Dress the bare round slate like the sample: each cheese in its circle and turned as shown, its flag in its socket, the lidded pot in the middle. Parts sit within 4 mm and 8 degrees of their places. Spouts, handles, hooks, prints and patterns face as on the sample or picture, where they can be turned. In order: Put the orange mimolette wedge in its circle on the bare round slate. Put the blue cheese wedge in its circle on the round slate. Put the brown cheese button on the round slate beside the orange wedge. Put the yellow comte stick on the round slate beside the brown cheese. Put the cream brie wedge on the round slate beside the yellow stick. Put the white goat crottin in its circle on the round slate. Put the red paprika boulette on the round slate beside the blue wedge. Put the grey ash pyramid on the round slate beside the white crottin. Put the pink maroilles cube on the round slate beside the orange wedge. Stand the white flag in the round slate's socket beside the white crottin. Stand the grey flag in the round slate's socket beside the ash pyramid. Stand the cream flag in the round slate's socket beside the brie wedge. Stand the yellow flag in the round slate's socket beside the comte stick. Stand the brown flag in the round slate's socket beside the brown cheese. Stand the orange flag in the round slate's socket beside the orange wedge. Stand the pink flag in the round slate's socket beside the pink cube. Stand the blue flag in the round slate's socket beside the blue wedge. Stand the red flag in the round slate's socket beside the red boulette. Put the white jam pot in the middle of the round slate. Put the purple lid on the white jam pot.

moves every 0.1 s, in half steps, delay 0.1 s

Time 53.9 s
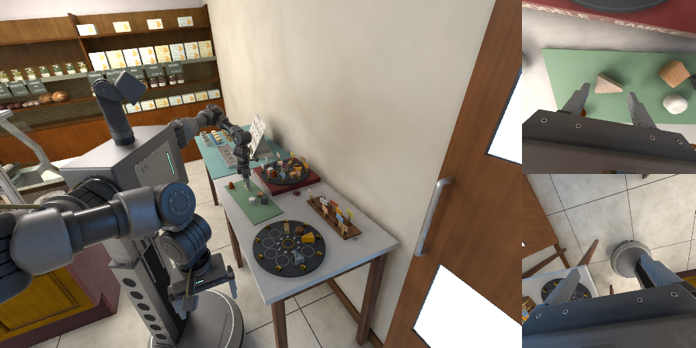C530 R455632328500600500406500465110e413543288 L458689549500600500529500404066e419588584

L502504500
L502512502
L502524502
L502532500
L502530500
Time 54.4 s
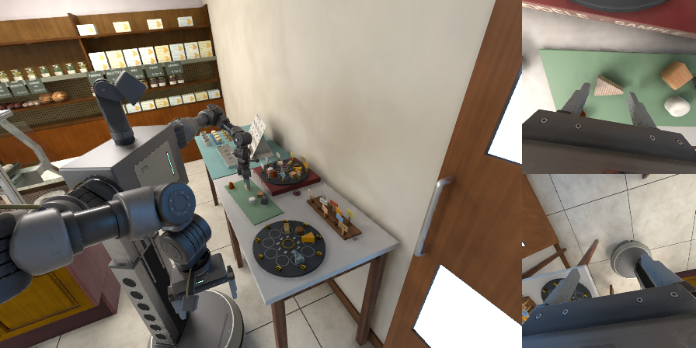C530 R455632328500600500406500465110e413543288 L458692549500600500529500404066e420589584

L502520500
hold
L500502500
hold
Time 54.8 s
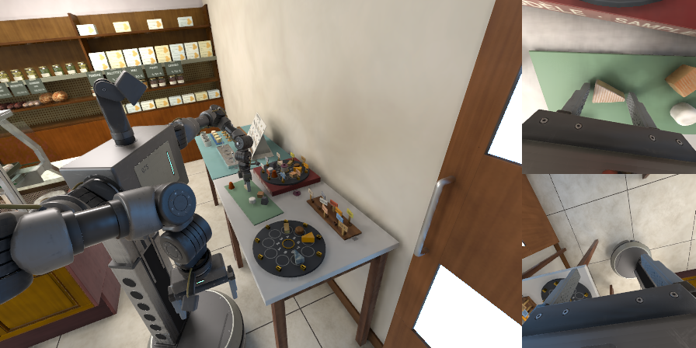C530 R455632328500600500406500465110e413543288 L458696549500600500529500404066e422590583

hold
hold
L500500500500500500497
hold
L500500500500500500497
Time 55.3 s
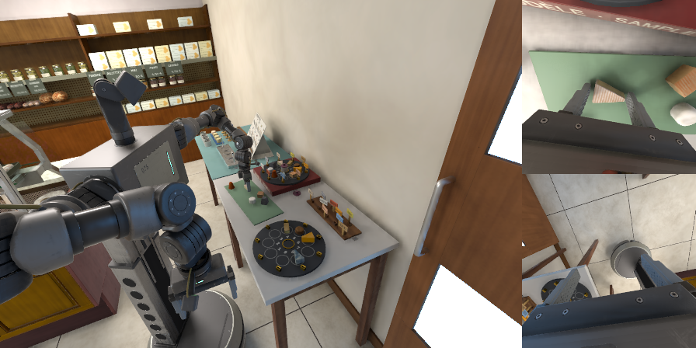C530 R455632328500600500406500465110e413543288 L458696549500600500529500404063e422590583

hold
L500500500500500500497
hold
L500500500500500500497
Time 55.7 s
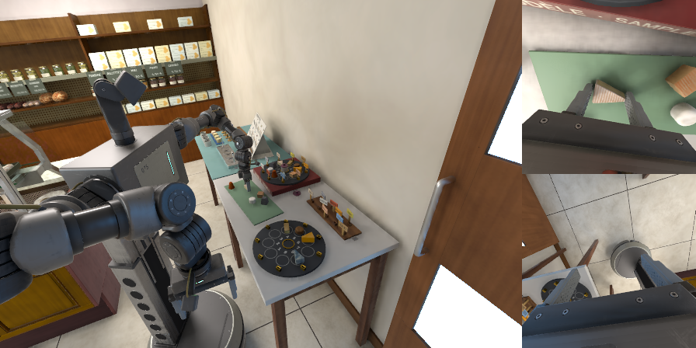C530 R455632328500600500406500465110e413543288 L458696549500600500529500404058e422590583

hold
L500500500500500500497
hold
L500500498500500500497
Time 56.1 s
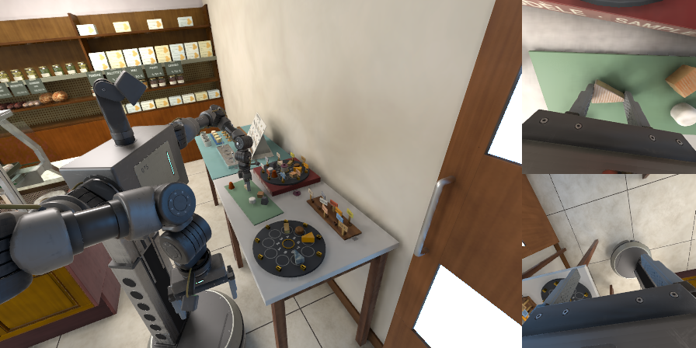C530 R455632328500600500406500465110e413543288 L458696549500600500529500404052e422590583

hold
hold
hold
L500482500
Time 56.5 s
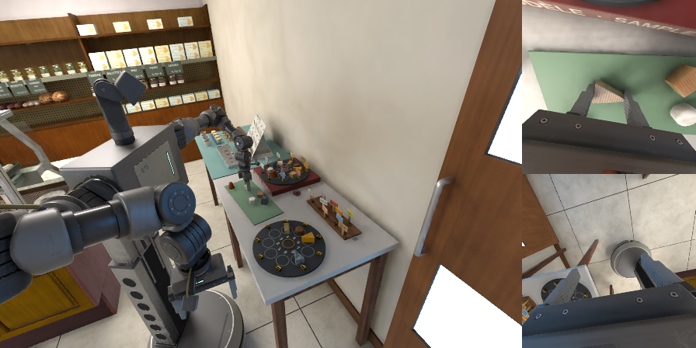C530 R455632328500600500406500465110e413543288 L458696549500600500529500404050e423590583

L500462496
L512438471500498500500
L522430437500496500500
L537444402500494500500
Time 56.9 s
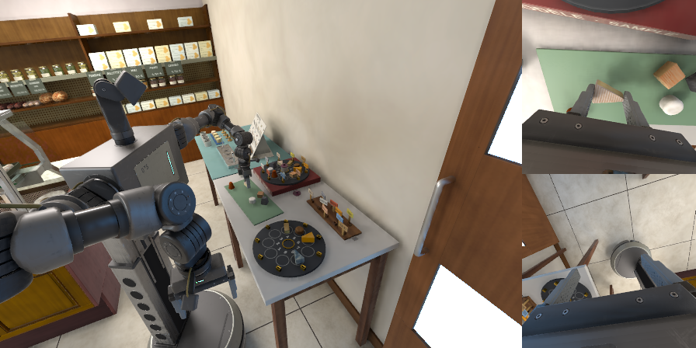C530 R455632328500600500406500465110e413544288 L460688546500600500530500405050e421589583

L546468379500490502500
L553486367500488502500e641492425
L553496363500486502500e642494409
L551500363500482500500e633500397
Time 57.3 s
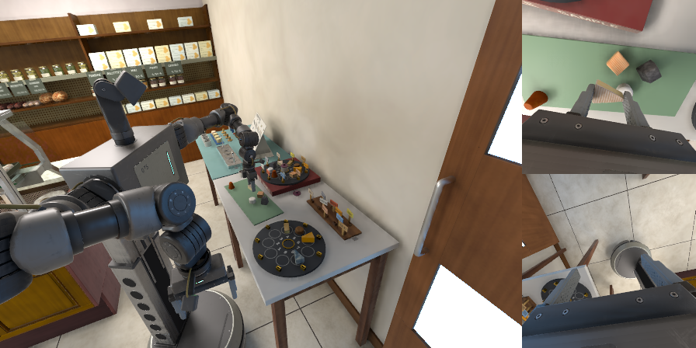C530 R455632328500600500406500465110e413543288 L469682522500600500537500407050e442587574

L549500365500480500500e620502390
L549498365500478500500e608502379
L549498363500478500500e594500378
L551500363500480500500e580502375
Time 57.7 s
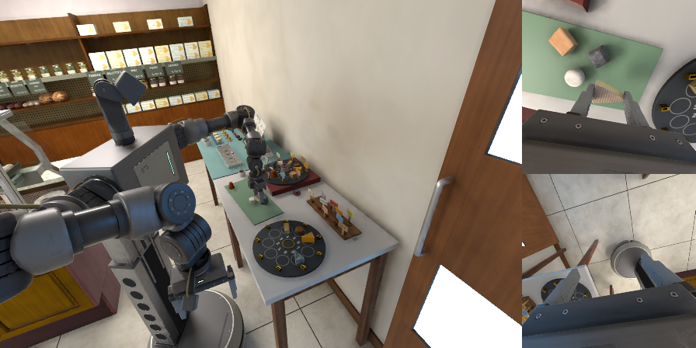C530 R455632328500600500406500465110e413544288 L479682495500600500549500413050e467587551

L551500363498482500500
L551502365500484498500
L549504367500488498500
L546518375500490500500
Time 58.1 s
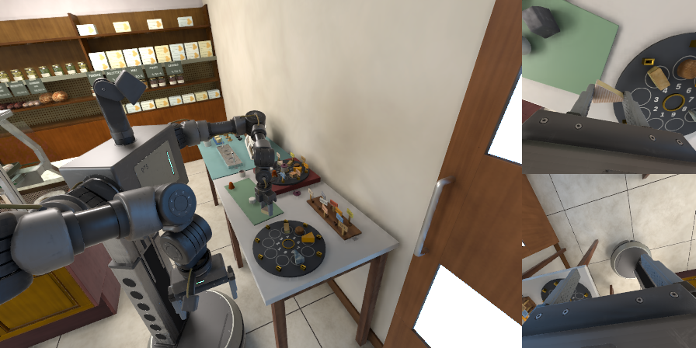C530 R455632328500600500406500465110e413543288 L489682468500600501559500419050e481588525

L541532389498492500500
L527540428
L514540465
L504532494e501514484
